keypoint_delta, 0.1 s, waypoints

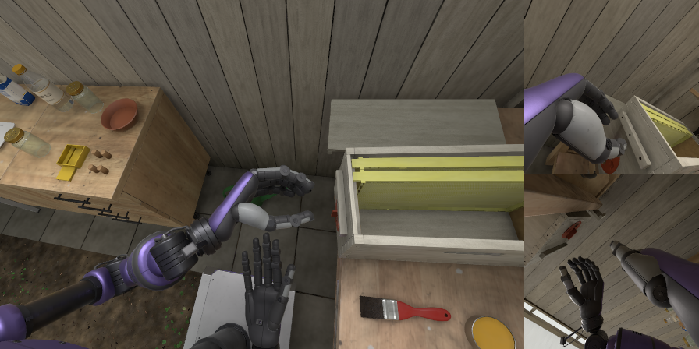R -131 771 -3, -16 -93 34, 15 31 94, 49, tips 97 182 130, 46 246 176, 8 268 179, -31 253 170, -69 211 155. L 16 601 201, 97 26 -6, -6 0 -100, 52, tips 27 -43 218, 37 -121 219, 7 -121 219, -22 -122 213, -48 -125 191. Camera 1684, -14 90 42, 99 15 0

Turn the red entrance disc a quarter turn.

R500519501498498495500500503t500500500i500504494m500500500r500500500l499504495 L500519500501499503501500494t500500500l500500500
